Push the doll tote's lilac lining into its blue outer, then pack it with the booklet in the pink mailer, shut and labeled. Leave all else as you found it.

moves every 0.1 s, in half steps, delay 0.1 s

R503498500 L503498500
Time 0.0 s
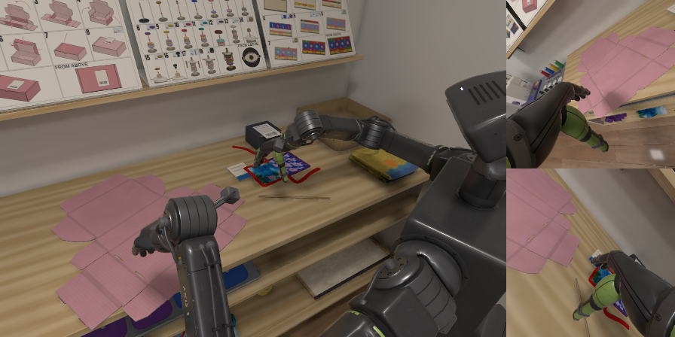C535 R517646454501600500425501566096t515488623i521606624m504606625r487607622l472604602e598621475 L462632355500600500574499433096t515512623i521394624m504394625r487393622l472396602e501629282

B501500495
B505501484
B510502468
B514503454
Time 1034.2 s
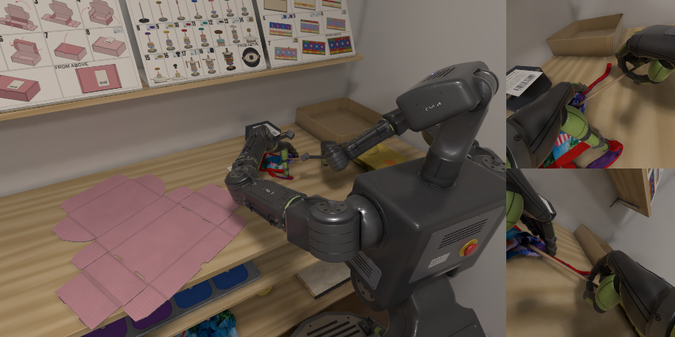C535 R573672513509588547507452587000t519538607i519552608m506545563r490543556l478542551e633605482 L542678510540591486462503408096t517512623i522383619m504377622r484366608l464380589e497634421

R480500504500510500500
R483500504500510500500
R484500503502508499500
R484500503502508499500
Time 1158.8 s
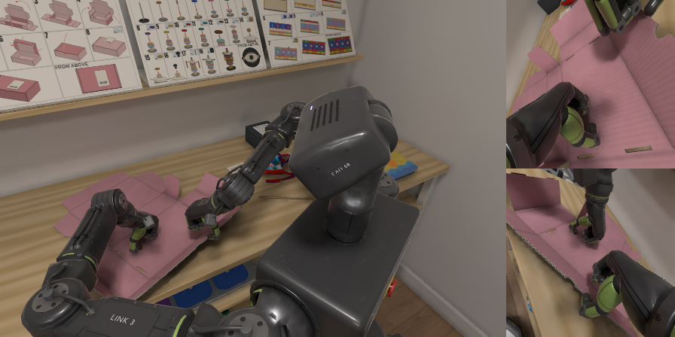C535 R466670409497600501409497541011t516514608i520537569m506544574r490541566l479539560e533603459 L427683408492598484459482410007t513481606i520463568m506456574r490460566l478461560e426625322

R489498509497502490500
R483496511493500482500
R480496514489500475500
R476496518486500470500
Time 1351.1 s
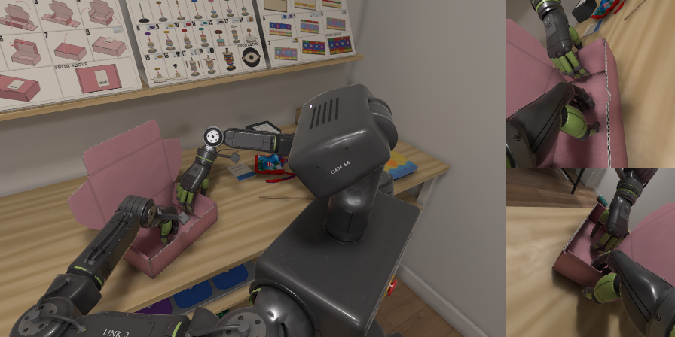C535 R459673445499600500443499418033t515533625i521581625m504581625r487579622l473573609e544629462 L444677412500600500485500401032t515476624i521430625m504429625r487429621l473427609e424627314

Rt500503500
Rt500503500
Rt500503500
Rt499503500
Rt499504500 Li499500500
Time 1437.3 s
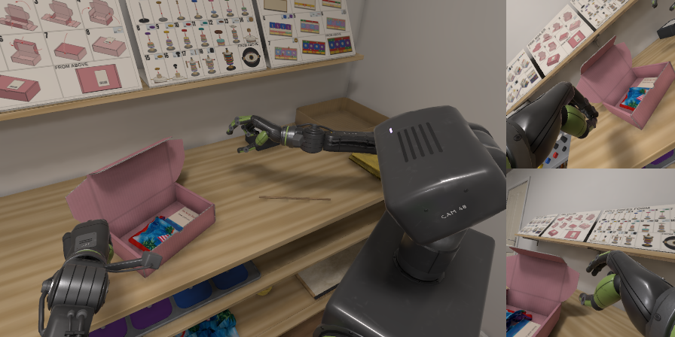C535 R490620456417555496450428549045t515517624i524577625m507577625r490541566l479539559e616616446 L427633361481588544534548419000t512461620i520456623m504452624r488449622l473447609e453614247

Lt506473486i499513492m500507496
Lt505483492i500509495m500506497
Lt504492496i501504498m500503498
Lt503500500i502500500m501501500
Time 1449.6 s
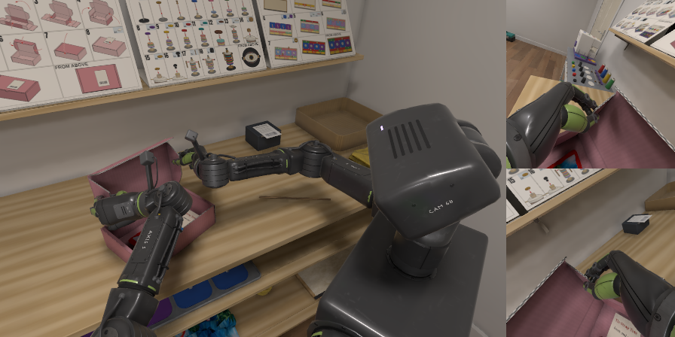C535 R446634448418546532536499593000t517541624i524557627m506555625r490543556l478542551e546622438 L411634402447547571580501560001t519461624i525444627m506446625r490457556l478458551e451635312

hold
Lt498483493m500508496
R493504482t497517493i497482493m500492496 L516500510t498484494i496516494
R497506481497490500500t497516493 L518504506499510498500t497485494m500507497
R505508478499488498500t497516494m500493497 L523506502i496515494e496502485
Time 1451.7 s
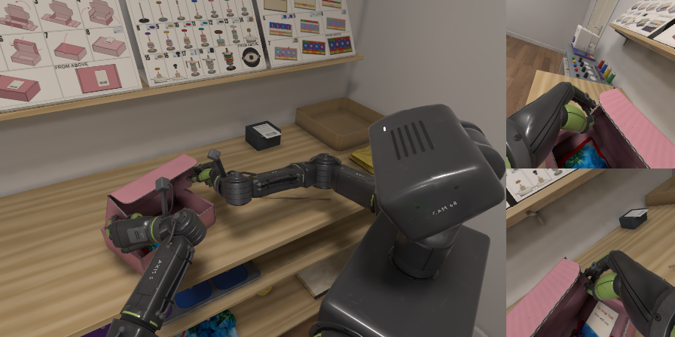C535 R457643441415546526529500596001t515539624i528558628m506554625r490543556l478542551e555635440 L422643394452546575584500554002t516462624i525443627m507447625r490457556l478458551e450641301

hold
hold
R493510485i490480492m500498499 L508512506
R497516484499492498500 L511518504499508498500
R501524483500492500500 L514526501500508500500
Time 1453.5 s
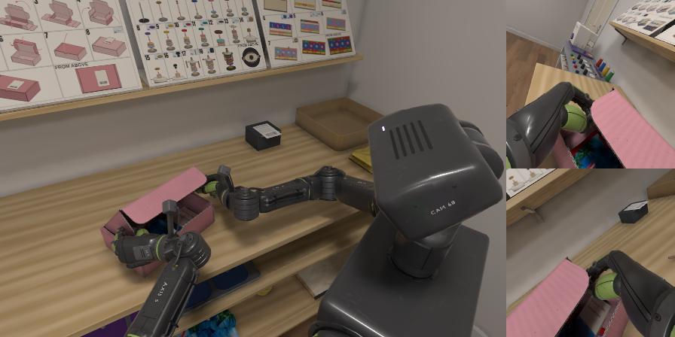C535 R460651438411540523525499597002t515539624i525558627m507555625r490543556l478542551e561646438 L425651391453539579586500551002t516462624i526443627m506447625r490457556l478458551e452648295

R502502499499494498500t500497500i500503500m501504500e510514497
R501500502t500495500i500505500m500505500 Li495519492
R503500500t500484500i500512498m500515500r500498503l501499504
R503500497t500487500i499513497m499512500r500497504l500499503
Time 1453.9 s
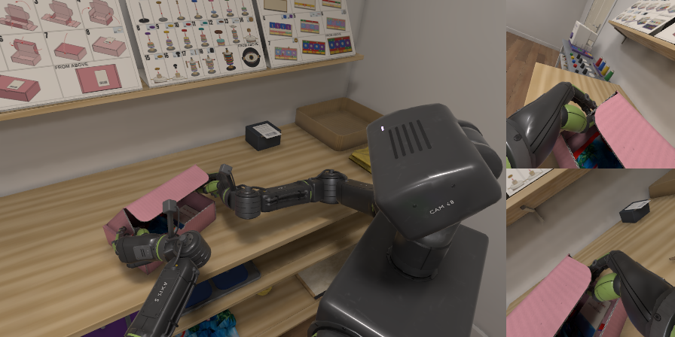C535 R461652439411540522524500597012t515535625i526565628m507560625r490543556l478542551e562648438 L425652392454540579587500550000t516462624i526446626m506447625r490457556l478458551e452648295

R505498496i498509496r500498506l501498505 Li493515494m500502500
R513498494i497504497l500499503
R522498489i499498500l500500503 Li493516493
R530498486i500495502r500500502l500500503
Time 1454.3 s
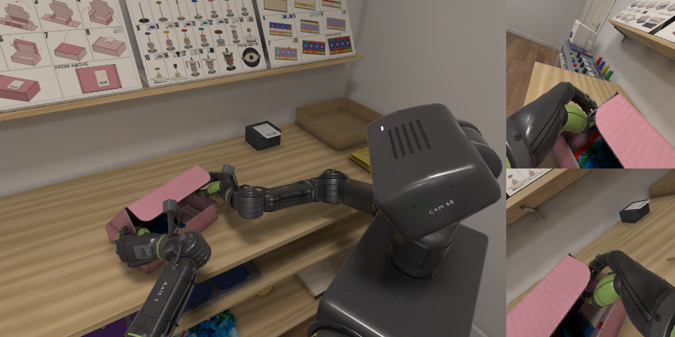C535 R463652438411541521523500597035t515524624i523576623m506571625r490540562l478540556e564648439 L425652392455540580587500549000t516462624i525446626m506448625r490457556l478458551e452648295

R535498486r500500502l501500502
R538494492500496500500r500500502
R541492502500494500500r500500502l501500501
R544490518500490497500e560478525
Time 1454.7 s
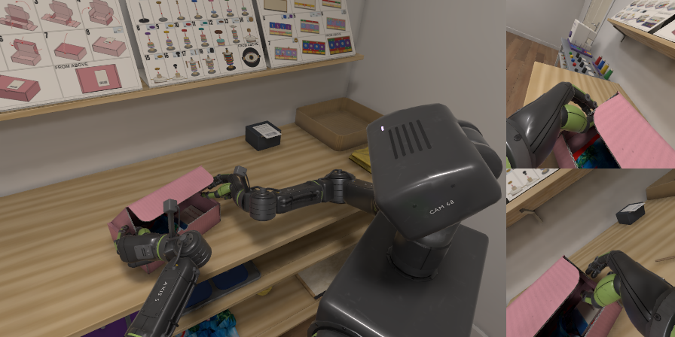C535 R471651436411541519521500598032t515523624i523571626m506571625r490540565l479540559e569649440 L425652392456541580587500549000t517462624i527447626m506448625r490457556l478458551e452648295

R543486532500484497500e577466529
R542480541499480496500e586460527
R539476543499478493500e587454523
R528460542501476492500e572448518
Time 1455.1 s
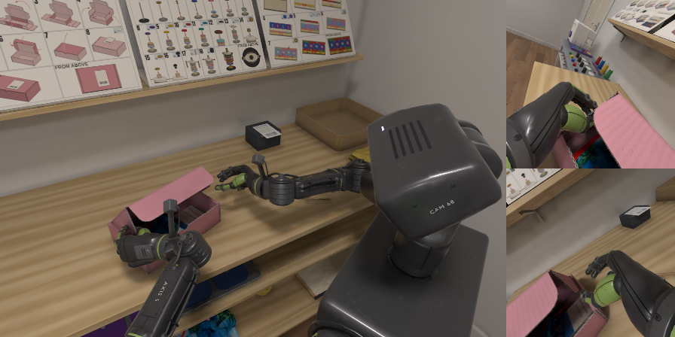C535 R480648444410544508509500600032t515523624i523571626m506571625r490540566l479540559e585642445 L426652392456541580587500549000t517462624i527447626m506448625r490457556l478458551e452648295

R514444541501474486500e553440516
R502434537502474480500e527438514
R496428532503476482500e509444511
R494442524501480486500 Lt500486495i493516493m500500499
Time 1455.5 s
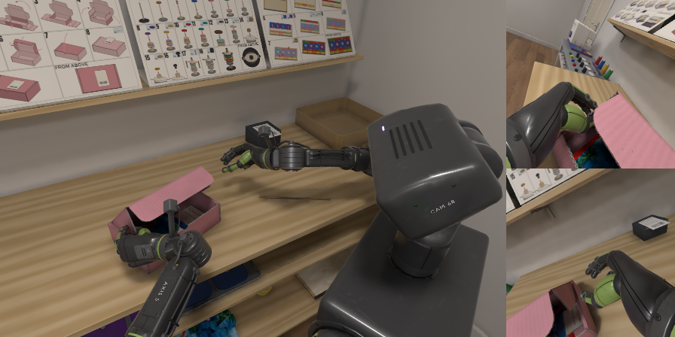C535 R482637452416554492490499599032t515523624i523571626m506571625r490540566l479540559e597630449 L426652392456541580587500549000t517462624i527447626m506448625r490457556l478458551e452648295

R497458515499486490500
R500478506500494494500
R500492500502498499500
hold
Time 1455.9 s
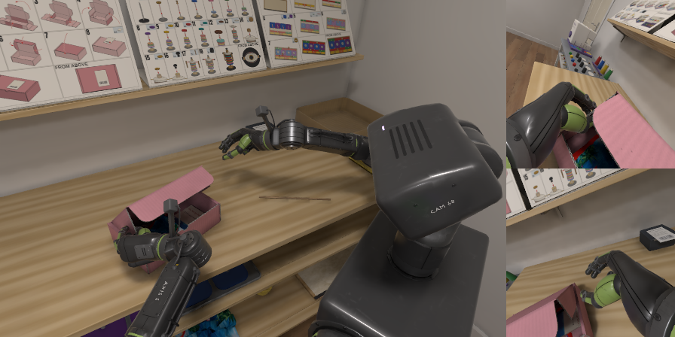C535 R482630455421559485481500598032t515523624i523571626m506571625r490540566l479540559e597624450 L426652393456541580587500549000t516462624i524447626m506447625r490457556l478458551e452648295

hold
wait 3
R499500496
hold
R499498498
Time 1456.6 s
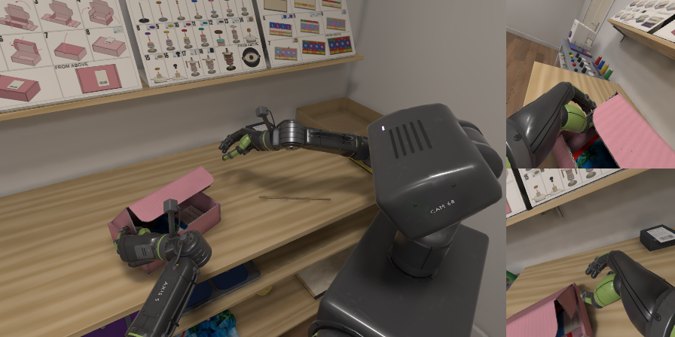C535 R481630455421559485481500598032t515523624i523571626m506571625r490540566l479540559e597624450 L426652393456540580587500549000t516462624i524447626m506447625r490457556l478458551e452648295

hold
hold
R499494493504496499500t500488500i500512500m500512500
R495490488509492495500t500486500i500514500m500514500
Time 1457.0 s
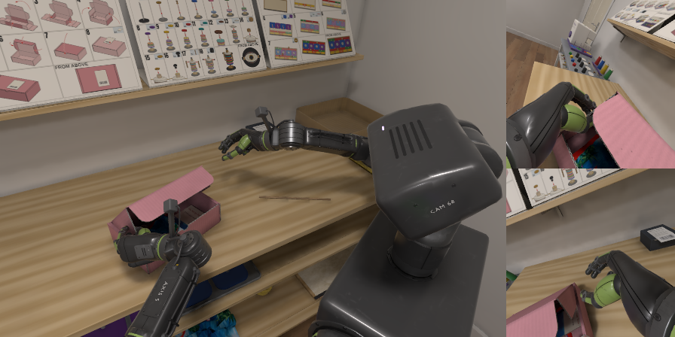C535 R481630455421559485481500598033t515523624i523571626m506571625r490540566l479540559e596624450 L426652393456540580587500549000t516462624i524447626m506448624r490457556l478458551e452648295

R490484482514488491500
R486480478519482489500
R484476472524478488500
R484476472525478487500
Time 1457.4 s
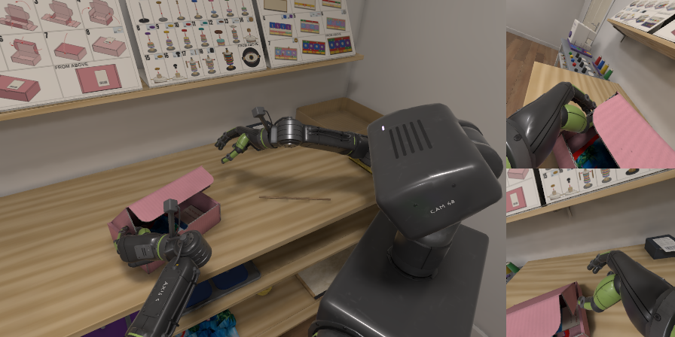C535 R479628452426565484471491595059t515510624i523584626m506584625r490540566l479540559e594622451 L426652393456540580587500549000t516462624i524447626m506448624r490457556l478458551e452648295

R484476472525478487500
R484476472525478487500
R483474470527478488500
R484474469525476487500
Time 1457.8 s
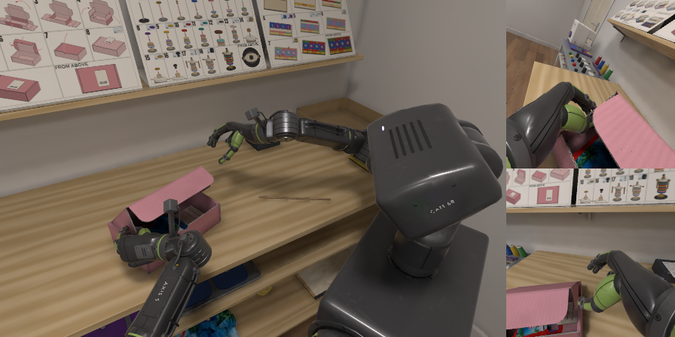C535 R476623446436575485454478586060t515509624i523584626m506585625r490540566l479540559e588619451 L426652393456540580587500549000t516462624i524447626m506448624r490457556l478458551e452648295

R484476469525476487500e474472501
R483476470525478487500
R479480468524482485500
R472486464521486482500
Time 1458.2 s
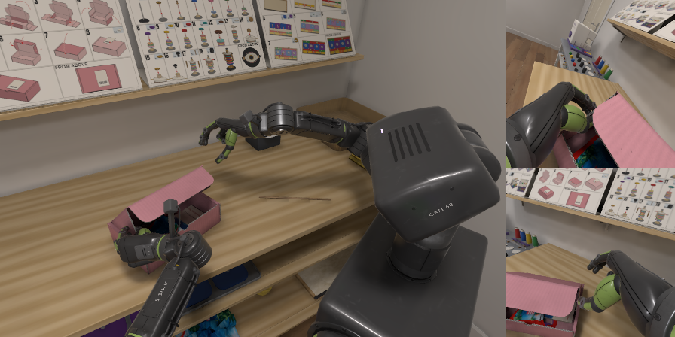C535 R473619440446584490437468571060t515509624i523584626m506585625r490540566l479540559e582613451 L426652392455541580587500549000t516462624i524447626m506448624r490457556l478458551e452649295

R461496457518492477500
R450504450515500474500
R444512445514506470500
R441514445513508468500
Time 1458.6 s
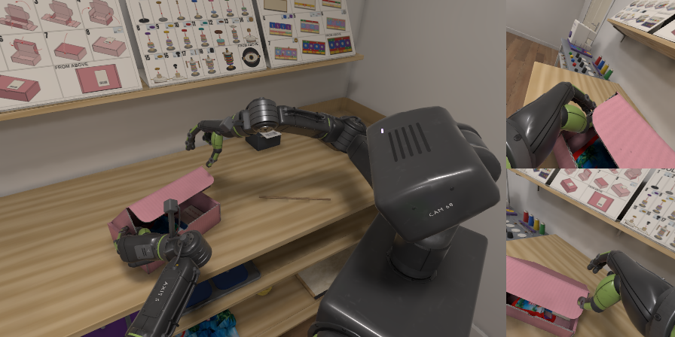C535 R465618431461592499427470562060t515509624i523584626m506585625r490540566l479540559e567607448 L426652392455541580587500549000t516462624i524447626m506448624r490457556l478458551e452649295

R443516448510508471500e401464447
R451518455508506472500e417470447
R463520468502504477500e436482455
R476522481497502481500
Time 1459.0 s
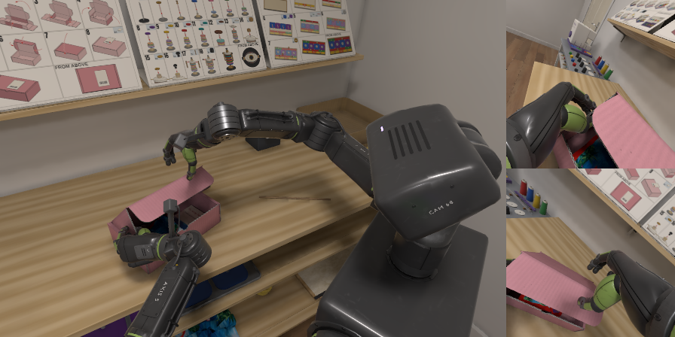C535 R453622421484598508425483564060t515509624i523584626m506585625r490540566l479540559e545600437 L425652392456541580587500549000t516462624i524447626m506448624r490457556l478458551e452648295

R488518492495502488500
R493512498495500494500
hold
hold
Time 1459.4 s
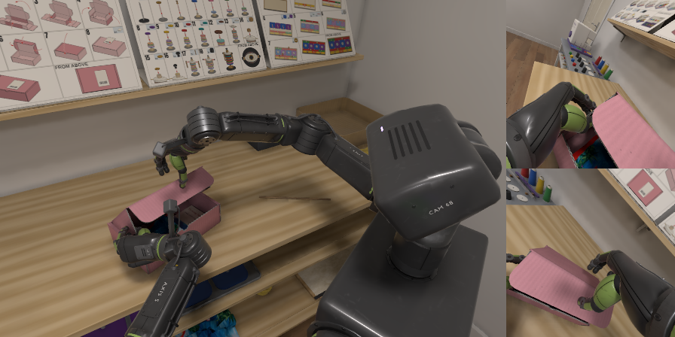C535 R450627418495600505425493565060t515509624i523584626m506585625r490540566l479540559e539599432 L425652392456541580587500549000t516462624i524447626m506448624r490457556l478458551e452648295

hold
hold
hold
R504498502
hold
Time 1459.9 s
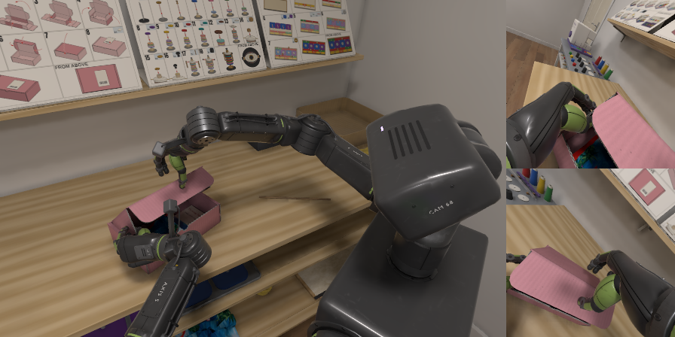C535 R450627418495600505425493565060t515509624i523584626m506585625r490540566l479540559e539600432 L425652392456541580587500549000t516462624i524447626m506448624r490457556l478458551e452648295

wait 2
Lt500493498i498508497
Lt500499500i500500501
Lt500502500i500498500m500498500
Lt500504500i500496500m500495500
Lt499510499i501485500m500488500r500501502l500501501
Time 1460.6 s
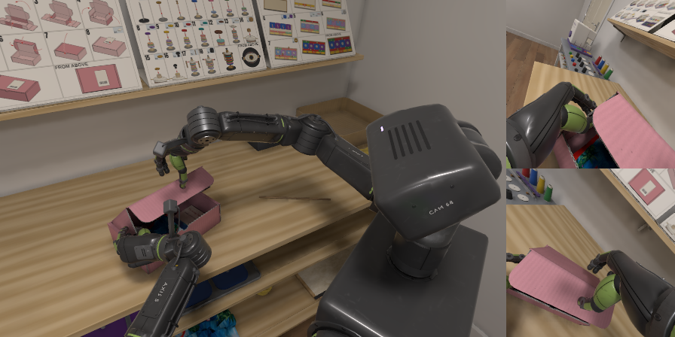C535 R450627418495600505425493565060t515509624i523584626m506585625r490540566l479540559e539600432 L425652392456541580587500548003t516464624i525445626m506447624r490457556l478458551e452648295

Lt499513500i500479499m500485501r500502506l501503503
Lt500509500i499487499m500488501r500501504l501502506
Lt500504500i499497499r500503504l500501503
Lt500501500r500501505l500500502
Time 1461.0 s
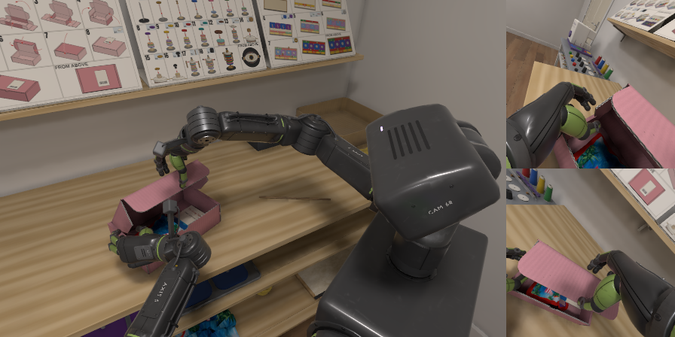C535 R450627418495600505425493565060t515509624i523584626m506585625r490540566l479540559e539600432 L425652392456541580588500548032t515476624i524427626m506431625r490459560l479460555e452648295

Ll500500502
Lr500499503
L503496500r500500502
Ll500500502
hold
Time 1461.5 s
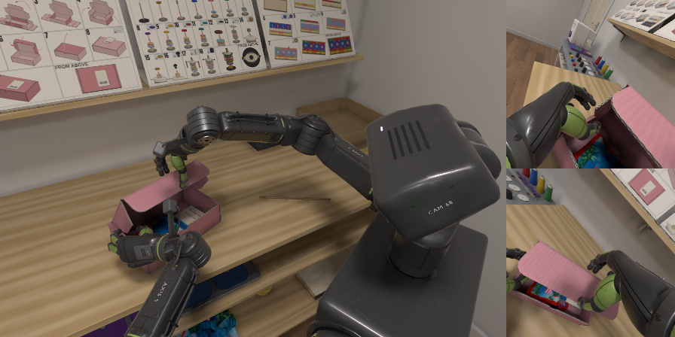C535 R450627418495600505425493565060t515509624i523584626m506585625r490540566l479540559e539600432 L425652392456541580588500548032t515477624i524429625m506430625r490460566l478460559e452648295

hold
L503498497l501501501
L509496492
L516496484
L522498479
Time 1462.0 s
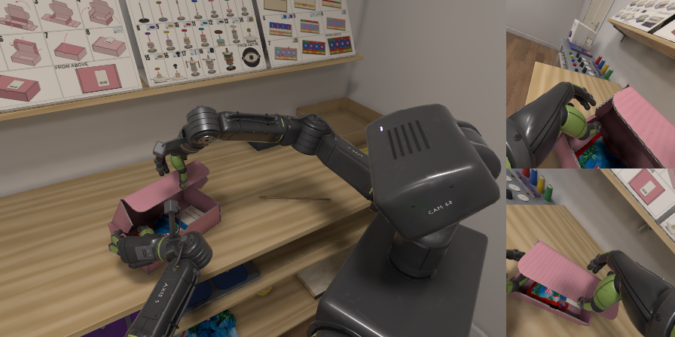C535 R450627418495600505425493565060t515509624i523584626m506585625r490540566l479540559e539600432 L427652391456541580588500548032t515477624i524429625m506430625r490460566l479461560e452648294

L525498477
L521496472500504500500e505516472
L510492465498508501500e505514459
L494490458497512500500e497496440
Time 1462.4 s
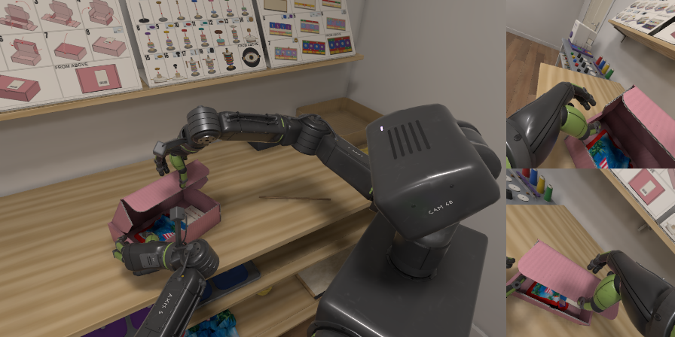C535 R450627418495600504425493565060t515509624i523584626m506585625r490540566l479540559e539600432 L431651384458541581589500546032t515477624i524429625m506430625r490460566l479461560e453651288

L480486454499518498500e490478420
L473486452499522498500e492468410
L471484454497522500500e497462409
L475486461497518500500
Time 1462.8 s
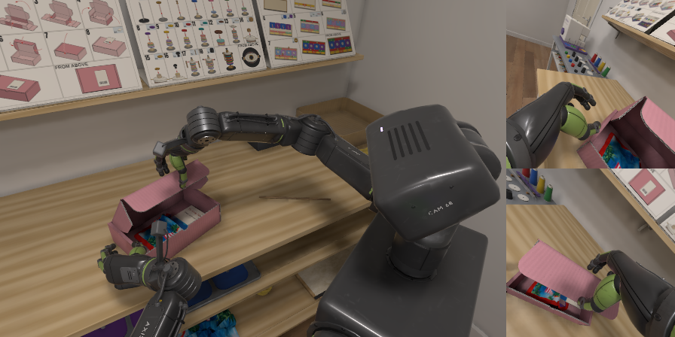C535 R450627418495600505425493565060t515509624i523584626m506585625r490540566l479540559e539600432 L426649375471543586595500532032t515477624i524429625m506430625r490460566l479461560e452645269

L482490473497514500500
L491492486
L498494494500504500500
hold
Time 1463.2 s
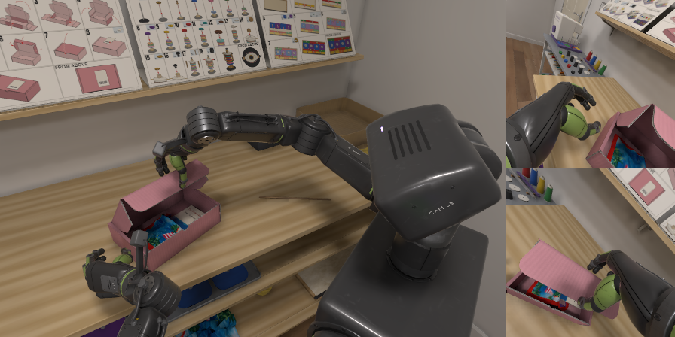C535 R450627418495600505425493565060t515509624i523584626m506585625r490540566l479540559e539600432 L423647371477544587597500525032t515477624i524429625m506430625r490460566l479461560e452641261

hold
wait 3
L504498502
hold
Rt499500500
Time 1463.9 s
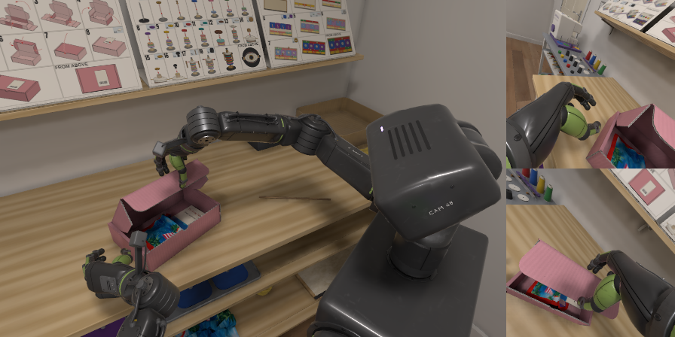C535 R450627418495600505425493565060t515509624i523584626m506585625r490540566l479540559e539600432 L423647371477544587597500525032t515477624i524429625m506430625r490460566l479461560e452641261

L501498502
hold
L501496502t500506500i500494500m500494500
L490490501497504500500t500518500i500482500m500482500
L476480502492510499500t500529500i500472500m500471500
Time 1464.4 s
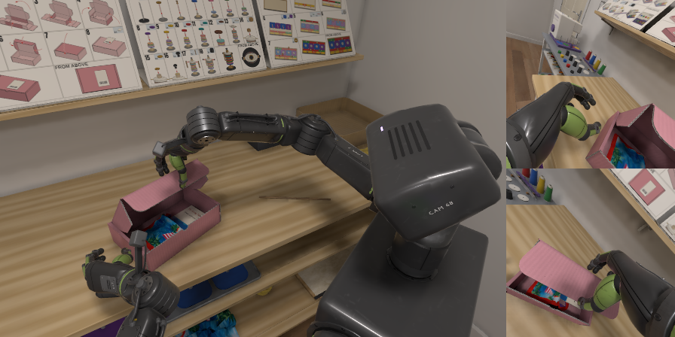C535 R450627418495600505425493565060t515509624i523584626m506585625r490540566l479540559e539600432 L423647371478544587597500525039t515480624i524426625m506426625r490460566l479461560e452641262

L454468505486518499500t500524500i500477500m500476500
L437460506480524498500t500514499
L437460506479526500500
R503500500499500498500 L448468510479528502500
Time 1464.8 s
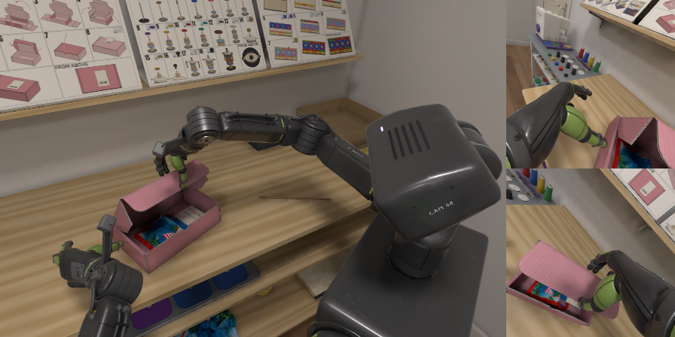C535 R450627418495600505425493565060t515509624i523584626m506585625r490540566l479540559e539600432 L410641372493556583600501508093t515507624i524399626m506399626r490460566l479461560e449631261

R503506500497500497500 L463482512478530508500t500501500
R502512499496498495500 L477496516479530512500
R502516496495498494500t500499500 L486506517480528514500e491480518
R505520493495498494500 L490510519479528515500
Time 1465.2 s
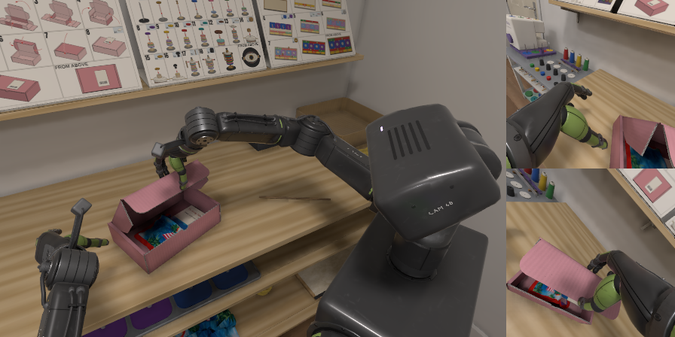C535 R450629418498600502424497565061t514509624i523585626m506585625r490540566l479540559e539600432 L405640375505567574599506487095t515508624i524399626m506399626r490460566l479461560e447627263

R505522491t501501500 L491510518479528515500
R505524491499500498500 L491512518479528515500
R508524491i501499500 L491512518479528515500
R509524489503500503500m500499501 L493512519480528514500
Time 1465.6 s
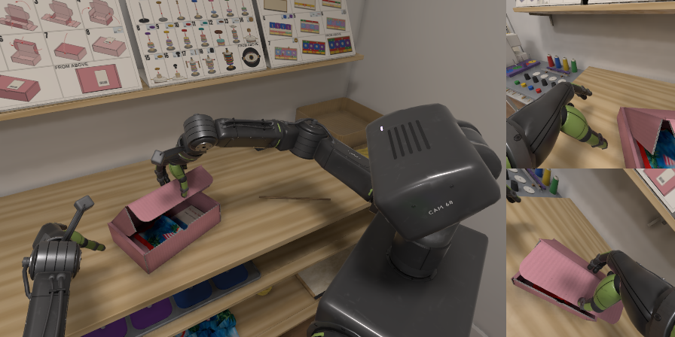C535 R451635416500600501424500565061t515508624i524585626m506585625r490540566l479540559e538603432 L402644379512580558591514462095t515508624i524399626m506399626r490460566l479461560e445623270

R508524488505500506500 L493512519480528514500
R508524488506500508500i500499500m500499500 L493512519479528515500
R508520488506500510500 L493512519479528515500
R507516489506500510500 L493510519480530517500
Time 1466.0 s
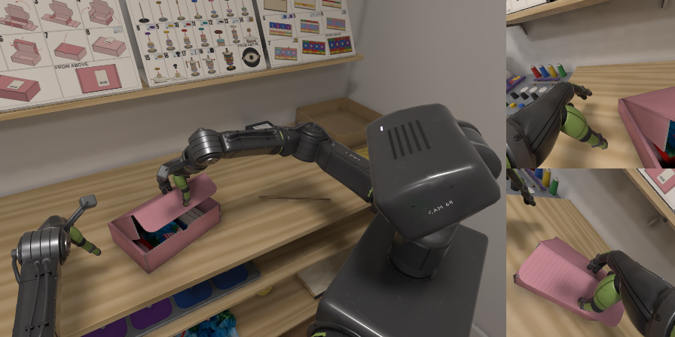C535 R452639414495600505424493564061t515509624i524584625m506585626r490540566l479540559e539606433 L400647382515588544581515443095t515508624i524399626m506399626r490460566l479461560e444622276

R505512493t501501500 L493512519479530515500
R503506495503500503500m501499500 L493512519479528515500
L493512519479528515500
Rt501502500 L494514518480528514500
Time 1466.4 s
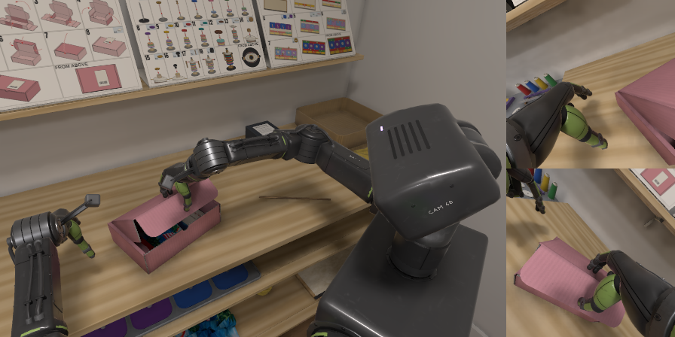C535 R452641413491599508424488564061t515509624i524584625m506585625r490540566l479540559e540608434 L398651385513596527565513425095t515508624i524399626m506399626r490460566l479461560e443620287

Rm500498500 L494512518482528515500
L493512519480528517500
L494514518479528515500
L496512517482524513500
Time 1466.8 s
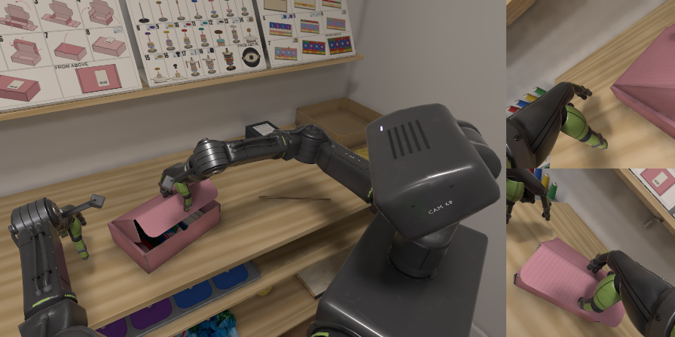C535 R452641413491599508424488564060t515509624i524584625m507585625r490540566l479540559e540608434 L396654389506599510546506411095t515508624i524399626m506399626r490460566l479461560e445618299

Ri499499499 L497508513488518510500
L499504508491512508500
L503500503495506504500
Rm499498500
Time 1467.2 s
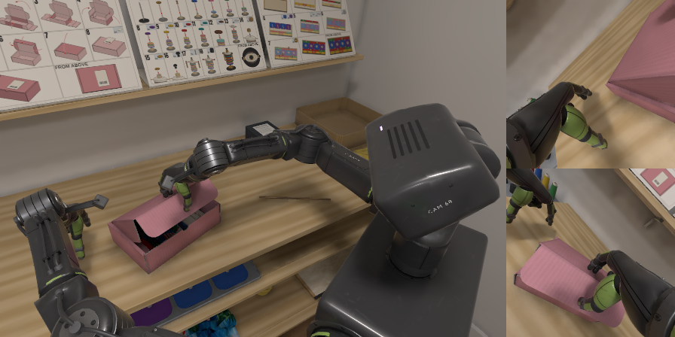C535 R452641413491599508424488564060t515509624i523584625m507585625r490540566l479540559e540608434 L395656391500600500534500406095t515508624i524399626m506399626r490460566l479461560e447616309

Rt502502500i500500501
hold
L503498500
Ri501500500 L505502503
Rm500498500 L509508508
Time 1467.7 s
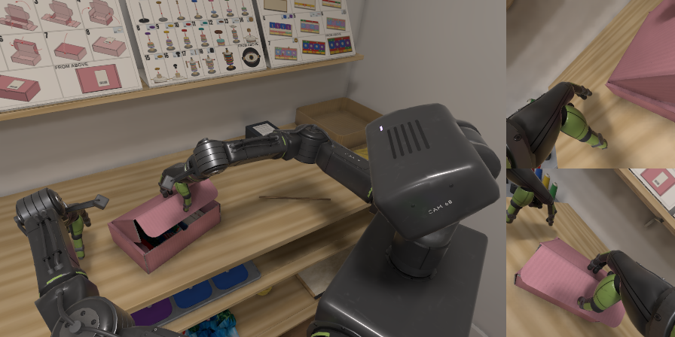C535 R452641412491599508424488564060t516510624i523584625m506585625r490540566l479540559e540608434 L395657391500600500534500406095t515508624i524399626m506399626r490460566l479461560e447616309

Rt500501500 L516518516
L519526523
Rm501498500 L523526525
L525520526
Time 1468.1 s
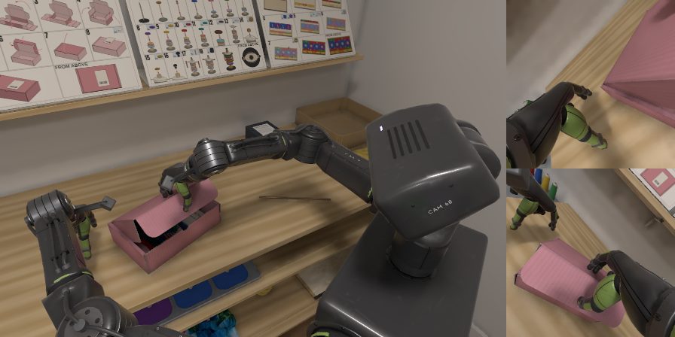C535 R452641412491599508424488564060t516510624i524584625m506585625r490540566l479540559e540608434 L397661394500600500534500406095t515508624i524399626m506399626r490460566l479461560e448618310

L529514528e506502516
L530508530
L528502527
Rt499501500 L528502524
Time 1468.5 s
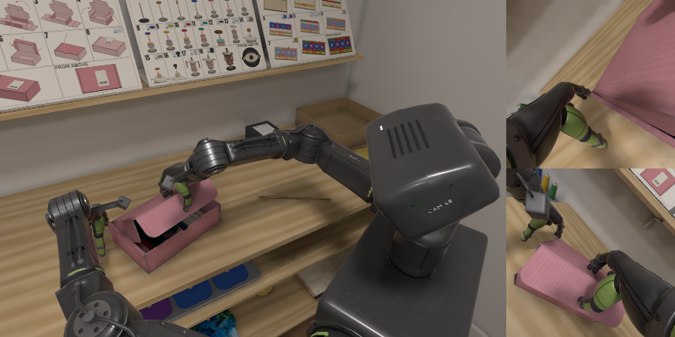C535 R452641413491599508424488564060t516510624i524584625m507584625r490540566l479540559e540608434 L403665401500600500534500406095t515508624i524399626m506399626r490460566l479461560e449620314

L526502515
L521500506
L513500500
L509498498
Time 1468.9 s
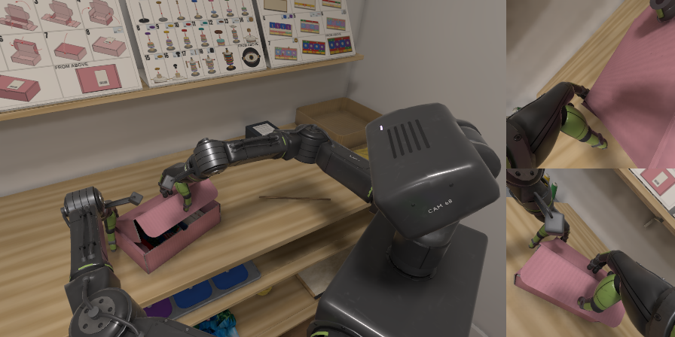C535 R452641413491599508424488564060t515510624i524584625m507584625r490540566l479540559e540608434 L408665404500600500534500406095t515508624i524398626m506399626r490460566l479461560e449620314

L506498498
hold
Li500501500
Rm499498499 L504498499
R503500500
R503502500503500503500t500501501 L504498499i501501500
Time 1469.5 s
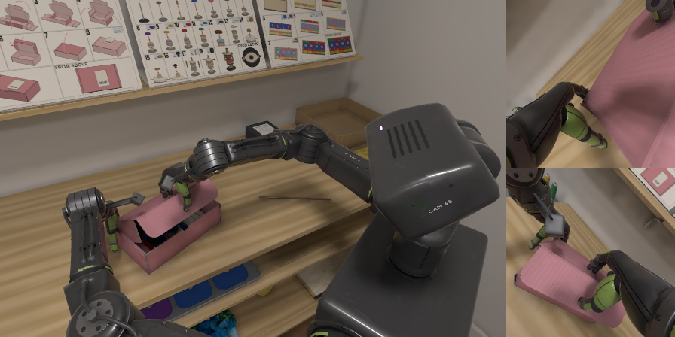C535 R452641412491599508424488564060t515509624i524584625m506584625r490540566l479540559e540608434 L408665404500600500534500406095t515508624i523398625m506399626r490460566l479461560e449620313

R500506500505500506500m500499500 L506498498
R498514501508500509500 L506498498
R496518501510500512500 L506498498
R493520504509500511500t501502499i500498500m500498500e501512502 Li502501501
